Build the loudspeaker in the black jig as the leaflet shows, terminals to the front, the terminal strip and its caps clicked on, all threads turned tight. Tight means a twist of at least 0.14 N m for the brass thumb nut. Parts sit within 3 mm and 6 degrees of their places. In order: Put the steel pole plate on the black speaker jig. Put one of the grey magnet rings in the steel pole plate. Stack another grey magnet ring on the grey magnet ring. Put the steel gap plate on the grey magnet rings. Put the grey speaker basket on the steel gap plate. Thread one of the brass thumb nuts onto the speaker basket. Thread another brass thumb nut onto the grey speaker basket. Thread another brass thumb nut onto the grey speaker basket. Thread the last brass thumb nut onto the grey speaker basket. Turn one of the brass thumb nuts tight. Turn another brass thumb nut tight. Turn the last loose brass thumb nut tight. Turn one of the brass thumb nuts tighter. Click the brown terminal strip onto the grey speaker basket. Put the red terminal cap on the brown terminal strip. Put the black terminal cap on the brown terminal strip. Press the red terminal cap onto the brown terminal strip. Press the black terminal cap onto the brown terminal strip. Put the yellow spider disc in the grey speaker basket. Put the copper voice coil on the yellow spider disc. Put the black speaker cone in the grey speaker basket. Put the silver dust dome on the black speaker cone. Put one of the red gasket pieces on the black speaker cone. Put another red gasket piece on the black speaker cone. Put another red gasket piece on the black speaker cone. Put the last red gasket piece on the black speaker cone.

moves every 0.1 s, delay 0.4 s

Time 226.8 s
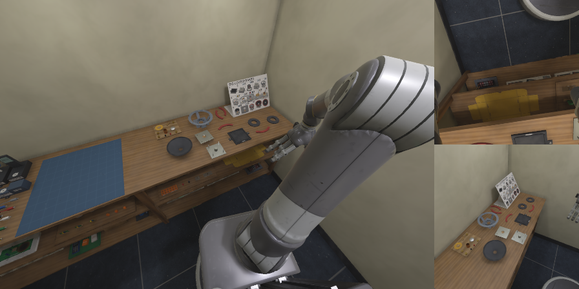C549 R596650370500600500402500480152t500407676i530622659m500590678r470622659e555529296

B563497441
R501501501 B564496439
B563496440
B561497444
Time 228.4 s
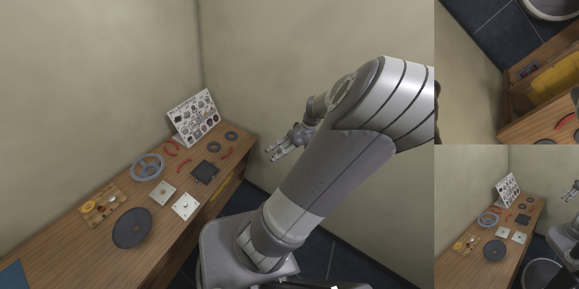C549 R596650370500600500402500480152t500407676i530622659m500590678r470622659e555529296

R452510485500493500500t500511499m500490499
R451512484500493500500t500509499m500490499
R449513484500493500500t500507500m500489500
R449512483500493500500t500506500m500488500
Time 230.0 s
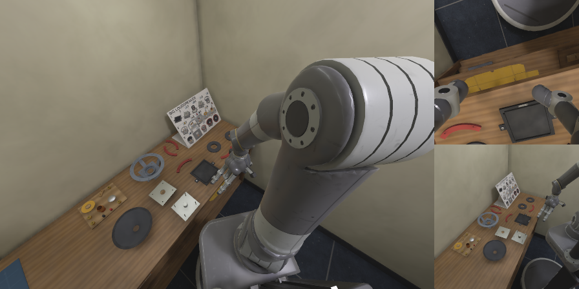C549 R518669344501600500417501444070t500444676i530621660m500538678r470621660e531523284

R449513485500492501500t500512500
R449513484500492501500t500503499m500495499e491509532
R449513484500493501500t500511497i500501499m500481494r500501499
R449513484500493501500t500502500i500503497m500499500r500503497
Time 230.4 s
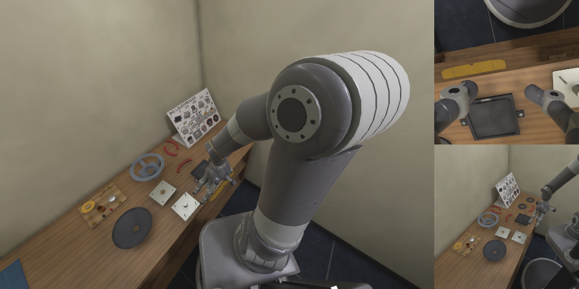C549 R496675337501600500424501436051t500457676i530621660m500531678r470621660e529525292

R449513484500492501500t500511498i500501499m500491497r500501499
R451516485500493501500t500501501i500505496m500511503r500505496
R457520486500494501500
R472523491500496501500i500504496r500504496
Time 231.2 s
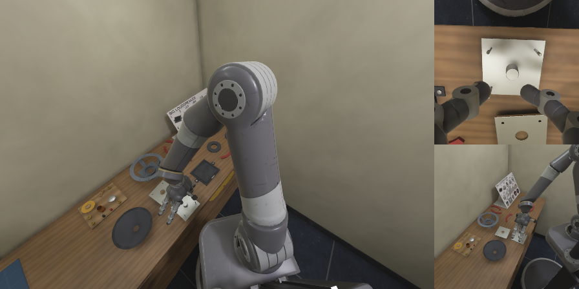C549 R456689324501600500438501421038t500468676i530624657m500529678r470624657e508537316

hold
hold
hold
hold
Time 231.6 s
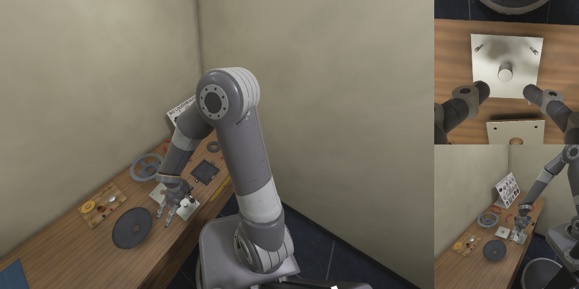C549 R455693324500600500439500421039t500468676i530625657m500530678r470625657e505539318

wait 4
R501510501
R502520502
R501525501
R500525500500500501500
R501521500
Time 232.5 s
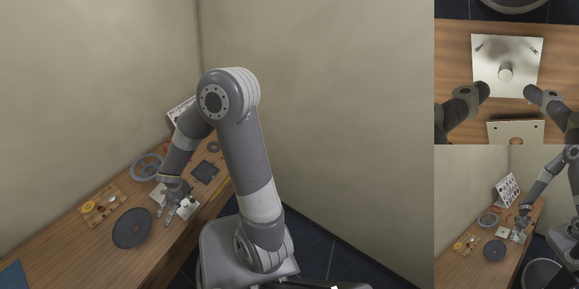C549 R455694325500600500439500421039t500468676i530625657m500530678r470625656e503540319

R501516500
R500509500
hold
hold
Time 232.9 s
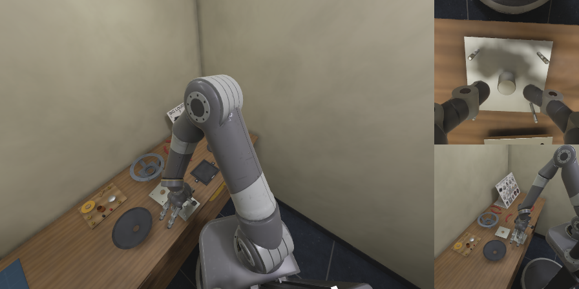C549 R455706325500600500438500421039t500468676i530625657m500530678r470625657e496546323

hold
Rt500504500m500496500
Rt500505500m500495500
Rm500495500
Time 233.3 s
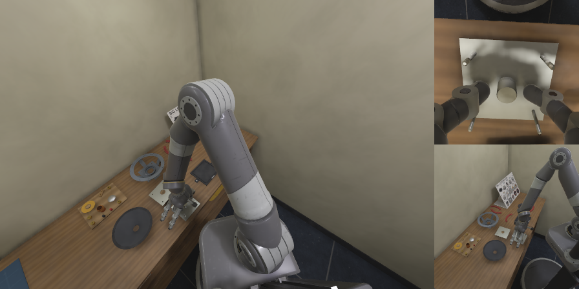C549 R455707325500600500439500421039t500468676i530625657m500530678r470625657e493547323

Rt500505500m500495500
Rt500504500m500495500
Rt500504500m500495500
Rt500504500m500495500
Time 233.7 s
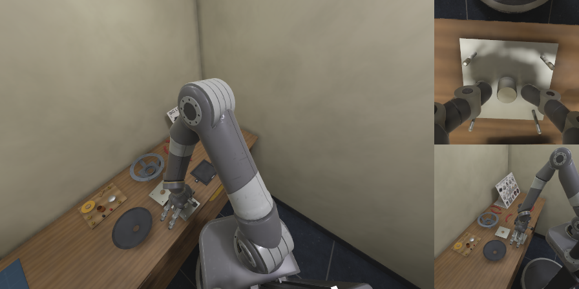C549 R455707325500600500439500421030t500472676i530625657m500526678r470625657e494547323

Rt500504500m500499500
Rt500504500
Rt500510496i500497503m500482493r500497503
Rt500520491i500493506m500465483r500493506
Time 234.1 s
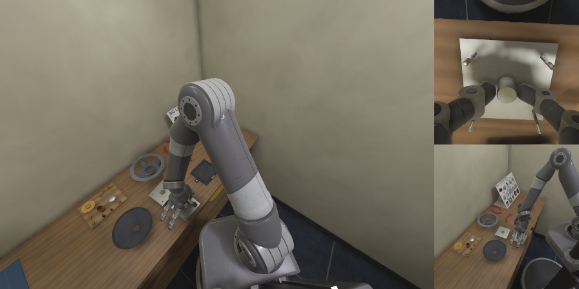C549 R455707325500600500439500421021t500477676i530625657m500521679r470625657e494547323

Rt500528485i500493506m500454473r500493506
Rt500528486i500492506m500456474r500492506
Ri500492506m500455474r500492506
Ri500492506r500492506
Ri500492505r500492505
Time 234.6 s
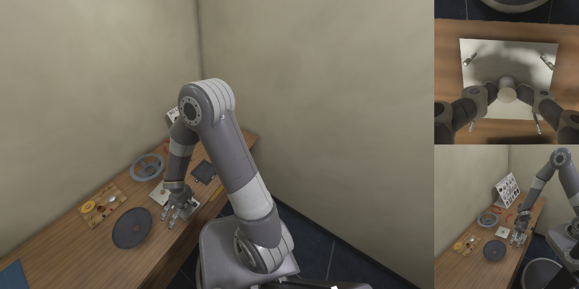C549 R455707325500600500439500421017t500479675i530621660m500520678r470621660e494547323

Ri500492505r500492505
Ri500492505r500492505
Ri500492505r500492505
Ri500493504r500493504
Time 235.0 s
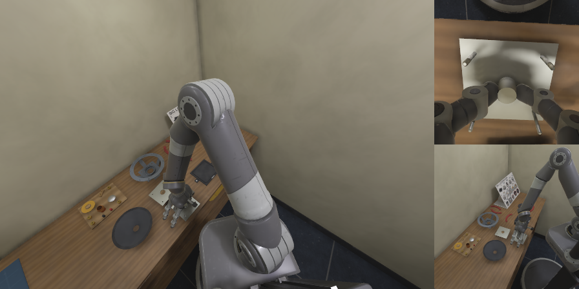C549 R455707325499600500439499421017t500479675i530611668m500519678r470611668e494547323

R501498500
hold
hold
R500488500
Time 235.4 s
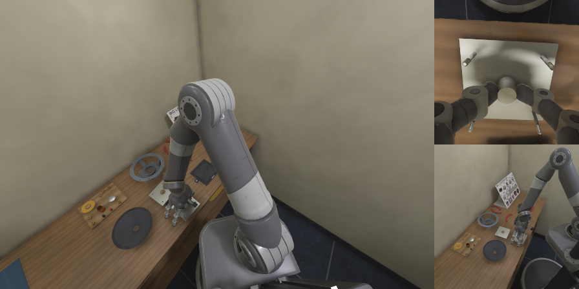C549 R455707325499600500439499421017t500479675i530600674m500519678r470600674e494547323

R501479503
R507477516
R514479530
R517485540
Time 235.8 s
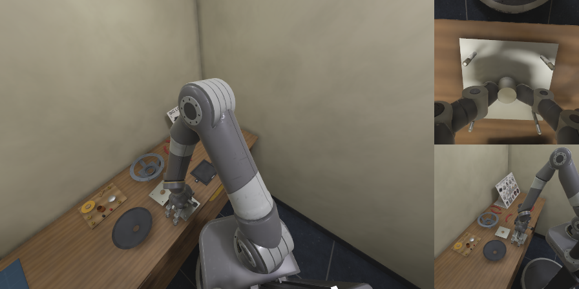C549 R455707325500600500439499421017t500479675i530598675m500519678r470598675e495546323

R519491543
R520493544
R520493545500499500500
R520493545
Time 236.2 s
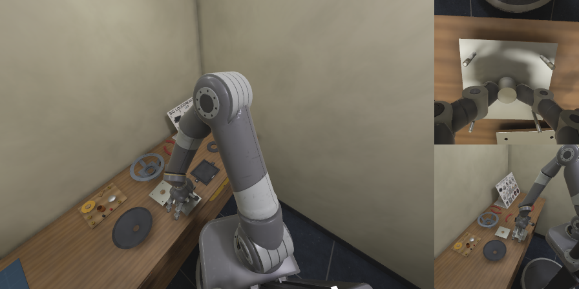C549 R460698336500600500439500421017t500479675i530598675m500519678r470598675e508542325

R520492544
R519492544
R519494544
R518501542
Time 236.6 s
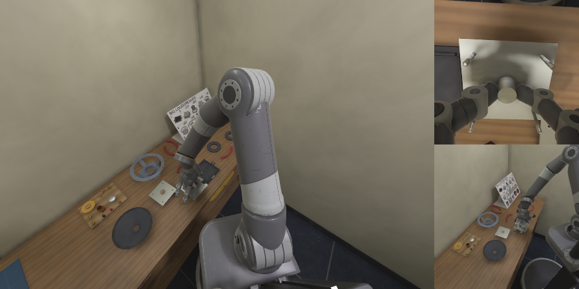C549 R468696353499600499439499420017t500479675i530598675m500519678r470598675e519545331

R516508535
R510514521
R504516508
R500510500
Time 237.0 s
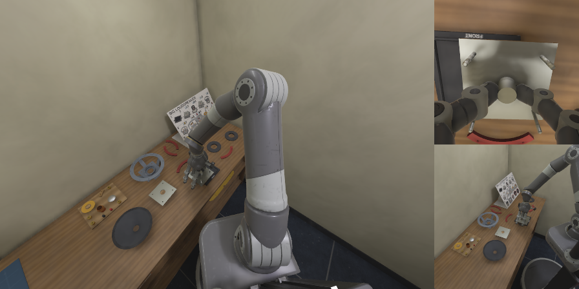C549 R476694373499600499439499420016t500479675i530598675m500519678r470598675e528549337

hold
hold
hold
hold
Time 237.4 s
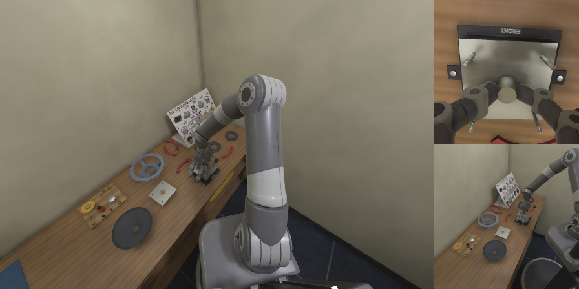C549 R480701380499600499439499421016t500479675i530598675m500519678r470598675e528554342

R500498500
hold
R500498500
hold
hold
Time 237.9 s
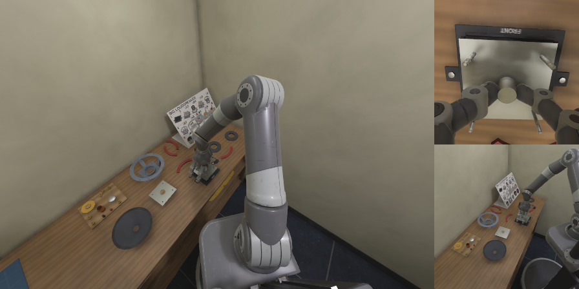C549 R480701380500600500439499421016t500479675i530598675m500519678r470598675e528554342

R500503499499500501500
R499507499498500502500
R500507499
R500504500
R500501499
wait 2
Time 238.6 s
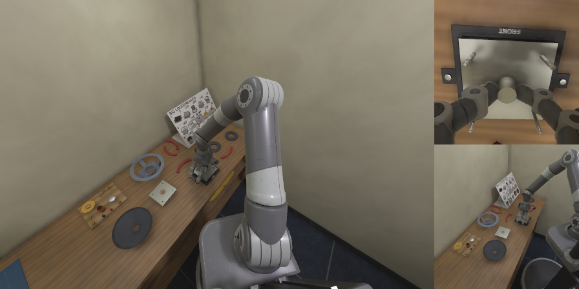C549 R480705380498600498439497421016t500479675i530598675m500519678r470598675e528557344

R500500500t500515494i500499500m500476489r500499500
Rt500499500i500501500m500499500r500501500
Rt500498500i500501500m500501500r500501500
Rt500497500m500502500
Rt500497500i500499500m500503500r500499500
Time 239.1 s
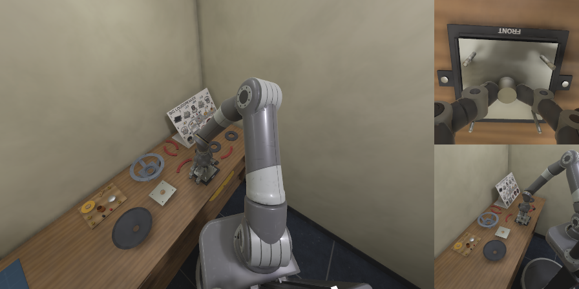C549 R480705380498600498439497421017t500479675i530598675m500520678r470598675e528557345

Rt500492500i500507496m500508500r500507496
Rt500492501i500514492m500508500r500514492
Ri500520487r500520487
Ri500515488r500515488
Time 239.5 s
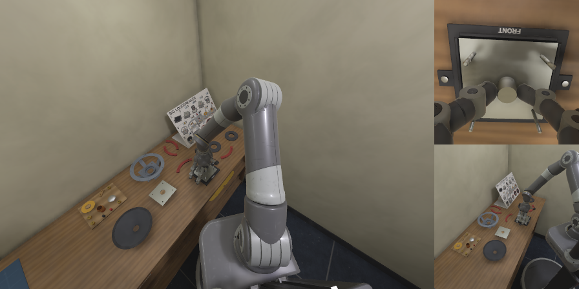C549 R480705380498600498439497421025t500475675i530598675m500523678r470598675e528557345

Rt500498500i500510491r500510491
Ri500505496r500505496
Ri500507494r500507494
Ri500507494r500507494
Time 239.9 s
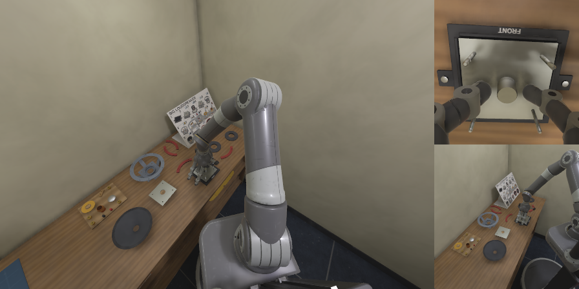C549 R480705380498600498439497421038t500469676i530617664m500530678r470617664e528557345

hold
R500493499i500503497r500503497
R500480499
R500472500
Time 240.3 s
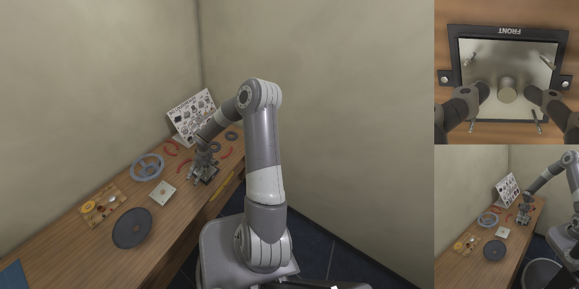C549 R480705380498600498439497421040t500467676i530623659m500531678r470623659e528557345

R501472501i500503497r500503497
R500480500i500504496r500504496
R500491500
hold
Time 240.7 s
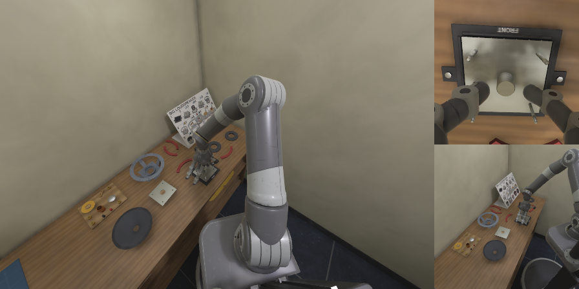C549 R480698380498600498439497421040t500467676i530622660m500531678r470622660e530553342

Ri500503497r500503497
hold
hold
R500493500
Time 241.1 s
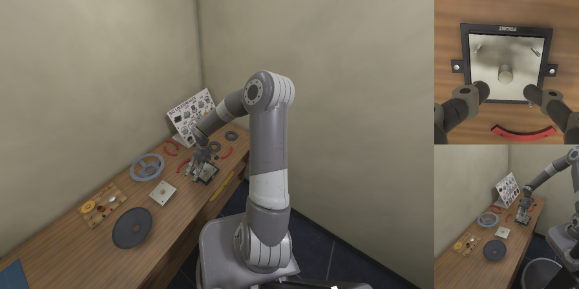C549 R480693380498600498439497421040t500467676i530622660m500531678r470622660e531550339

R500487500
R500489500i500503497r500503497
hold
hold
Ri500503497r500503497
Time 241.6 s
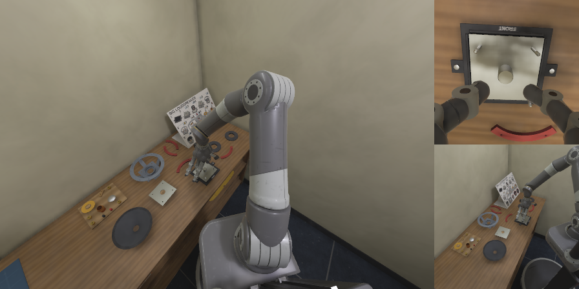C549 R480691380498600498439497421040t500467676i530621660m500531678r470621660e532549337

Ri500505496r500505496
Rt500491503m500509502
Rt500472506m500528505
Rt500453504m500542503
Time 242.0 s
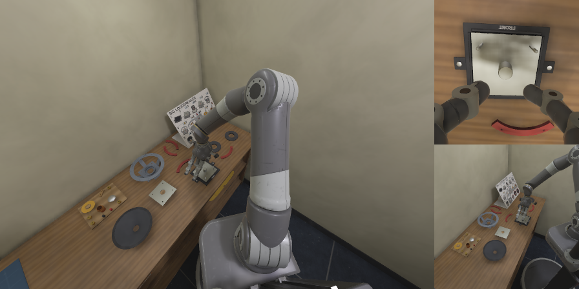C549 R480689380498600498439497421040t500467676i530620661m500531678r470620661e532548337

Rt500450497i500503497m500544498r500503497
Rt500466494m500533494
Rt500482494
Rt500491497i500503497m500508498r500503497
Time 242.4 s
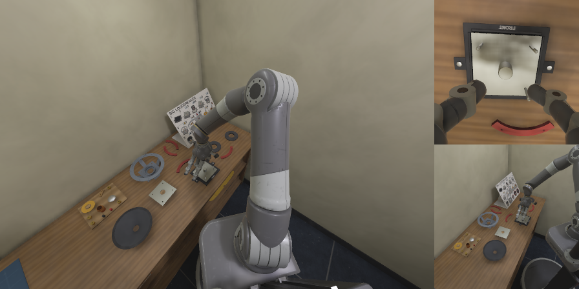C549 R480689380498600498439497421075t500451681i530623659m500549683r470623659e532548337

Rt500496499
R501500502500501500500t500502499i500502498m500495500r500502498
R502503512500503500500t500512500m500488500
R503505524500506499500m500489500
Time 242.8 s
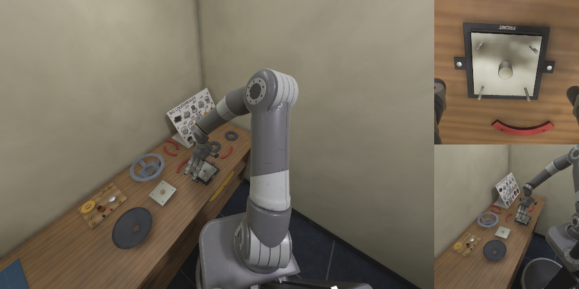C549 R480689380498600498439497421152t500411677i530622659m500589678r470622659e532548337

R504508537500509499500t500510499i500503497m500489499r500503497
R504510546501510499500t500507499m500489500
R505511549501511499500t500507500m500489500
R505510549501512500500t500506500m500488500
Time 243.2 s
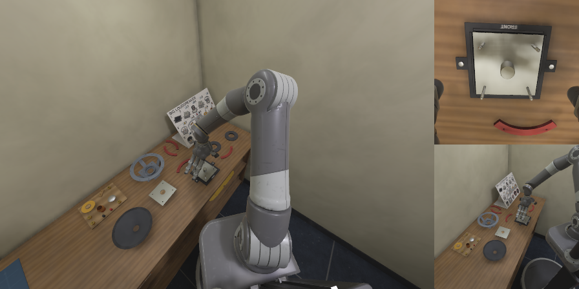C549 R480690386498600498436497424138t500418677i530621660m500579678r470621660e532551339

R505510549501512500500t500507500m500488500
R505511548501511499500t500508499m500488500
R505515546501510499500t500508499m500488500
R504519541502509500500t500508499m500488499
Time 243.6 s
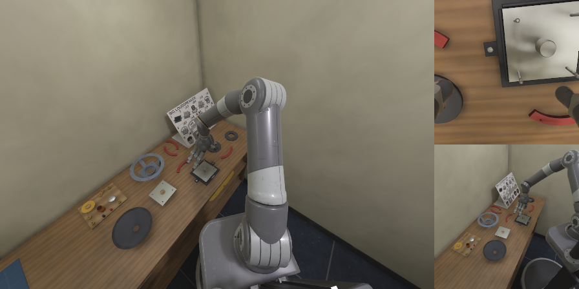C549 R483695406499600498423498436116t500426676i530621661m500566678r470621661e531562349

R503522526502506500500t500509500m500488494
R502521511t500510500m500488488
R500512502t500510500m500487484
R499504500501500500500t500510500m500489488
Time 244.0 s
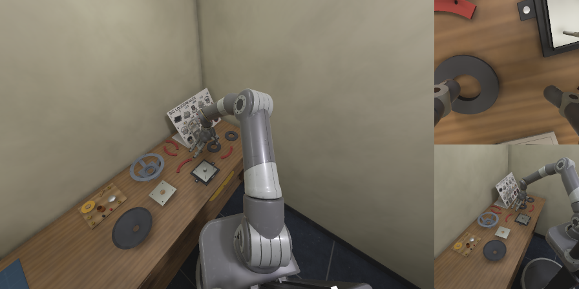C549 R485700424500600498415499447095t500434676i530621661m500552678r470621661e527576357

Rt500510497m500497494
Rt500512491m500498499
Rt500512486m500499500
Rt500513485
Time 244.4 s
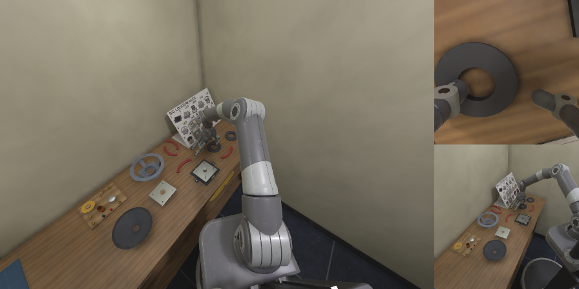C549 R485707429500600499413500450066t500445676i530621661m500534663r470621661e526581360

Rt500509495m500496499
Rt500506502i500501499m500486495r500501499
Rt500497502i500504496m500501500r500504496
Rt500499496m500504501
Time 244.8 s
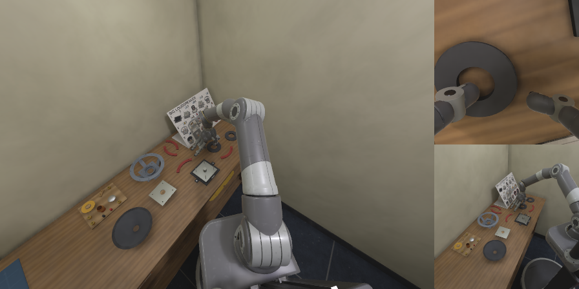C549 R485707429500600500413500451045t500462663i530621661m500531660r470621661e526581360

Rt500500495m500507502
Rt500502497m500503501
Rt500503499i500503497m500492497r500503497
Rt500501500i500505496m500501500r500505496
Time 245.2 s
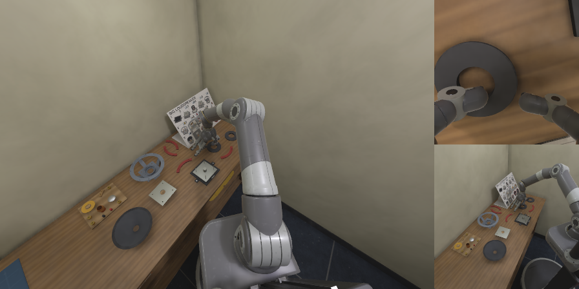C549 R485707429500600500413500451037t500466662i530620661m500526659r470620661e526581360

Rm500502501
hold
Ri500504496r500504496
hold
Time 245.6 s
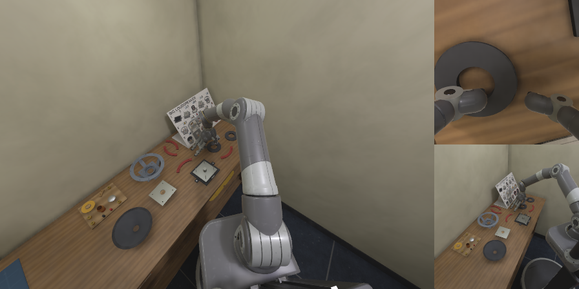C549 R485707429500600500413500451035t500468658i530619662m500526658r470619662e526581360

hold
Ri500504496r500504496
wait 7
R501507500
R501514499
R500516499
R500513500
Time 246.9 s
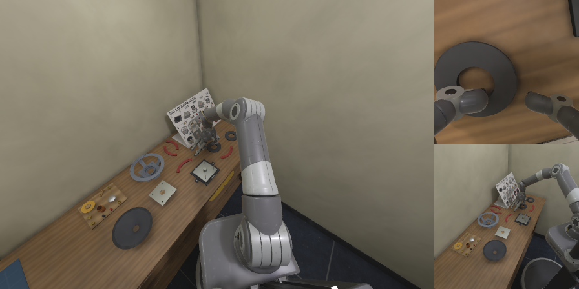C549 R485707429500600500413500451039t500468658i530622659m500530660r470622659e526581360

R500507500
hold
hold
R501500500
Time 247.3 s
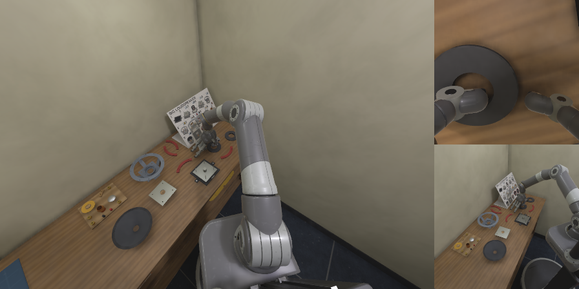C549 R485713429500600500413500451039t500468658i530622659m500530660r470622659e525585361

hold
hold
Rt500505500i500503497m500495500r500503497
hold
Rt500505500m500495500
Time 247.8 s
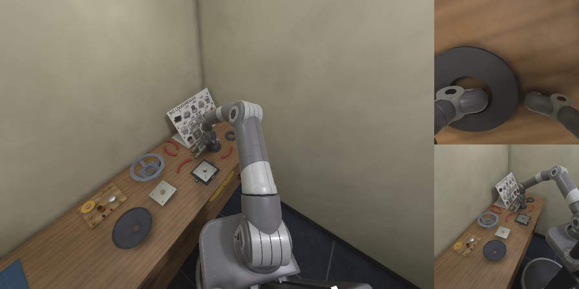C549 R485714429500600500413500451039t500468658i530622659m500530660r470622659e525585361

Rt500503500m500495500r500503497
Rt500503500m500495500
Rt500503500m500495500
Rt500503500m500500499
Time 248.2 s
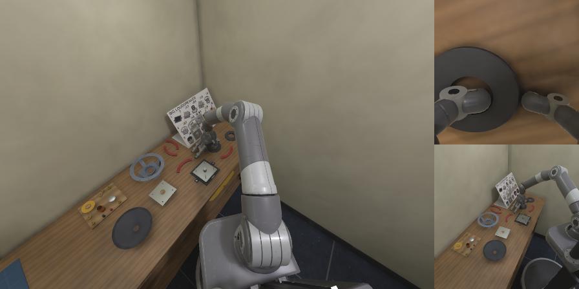C549 R485714429500600500413500451030t500472658i530621660m500525660r470621660e525585361

Rt500499500m500499500
Rt500502498i500502498m500494497r500503497
Ri500501499r500502498
Ri500501499m500494498r500501499
Ri500501499
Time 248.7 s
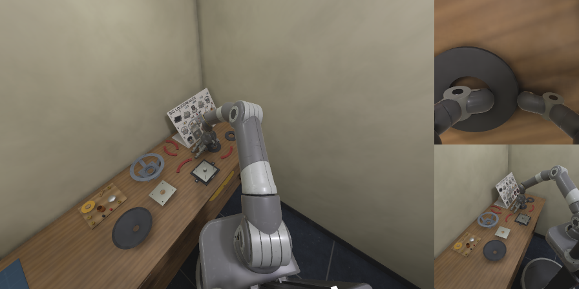C549 R485714429500600500413500450023t500474658i530620661m500521660r470620661e525585361

hold
Rr500502498
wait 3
R500499500
hold
R500499500
R500498500t500504499i500502498m500494498r500504497
Rt500505498i500501499m500493497r500503498
R500498500i500500499m500492497r500501499
R500497500t500506497i500500499m500491496r500499501
Ri500501499m500490496r500498501
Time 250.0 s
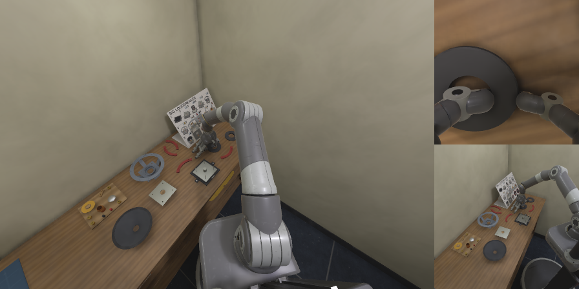C549 R485713429500600500413500450023t500474658i530618663m500521660r470616664e525585361

Rt500507496m500489495r500498502
R500498500t500508496m500488495r500498501
R500497500t500509496r500497502
R500497500m500487494
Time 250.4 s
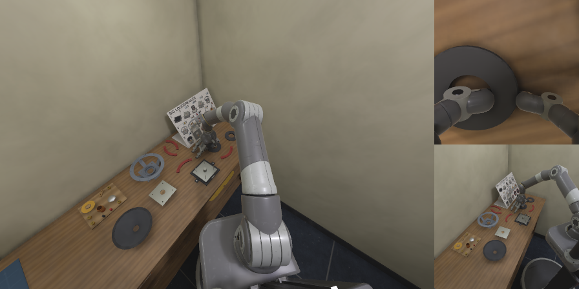C549 R485713429500600500413500450022t500474658i530612667m500520660r470617663e526584361

R500497500t500510495m500486493r500496502
R500497500
R500497500
R500497500t500511493i500504497m500485492r500498501
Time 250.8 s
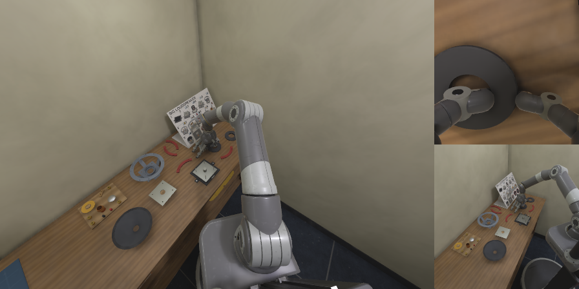C549 R485712429500600500413500450022t500474659i530612668m500520660r470614666e526584361

R500497500
R500496500t500513493m500483492r500498502
R500490500
R500481499t500514492i500501499m500482491r500498502
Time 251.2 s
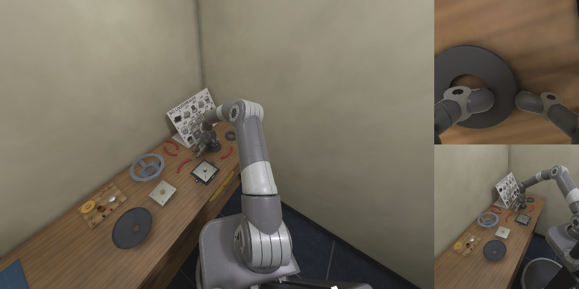C549 R485711429500600500413500450022t500474659i530612668m500520660r470610668e526584361

R499471492500499500500
R496463481499497500500t500516490m500482491r500497501
R492460470499495501500
R491464461498493501500t500517489i500503498m500481490r500498501
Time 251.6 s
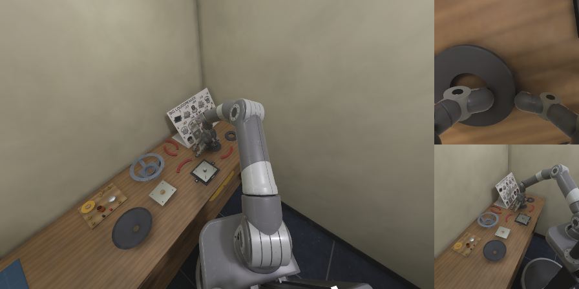C549 R485707429499600500413499451022t500473660i530613667m500519660r470608670e526581359

R490471456497491501500
R488478452497491502500i500502498m500480489r500498501
R488485449497491502500e509476481
R488491447497490502500t500519488m500478488r500498501
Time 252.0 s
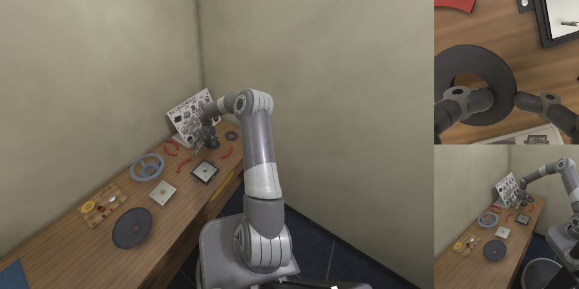C549 R482692417498600498417497444022t500473660i530610669m500519660r470605671e529566351

R488496447497490502500i500495503r500498501
R487498447497490503500t500519487i500493505m500477488
R487502448497490503500t500520486i500493505m500477487r500498501
R488508450497491503500
